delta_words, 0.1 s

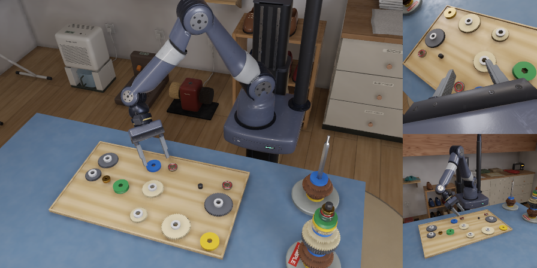R -209 916 877, 29 71 -64, -91 -1 -42, 68. Base. Camera 1017, -4 68 73, 100 6 0

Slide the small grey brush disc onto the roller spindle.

R left 64 down 8 away 8 cw 2 B500500500
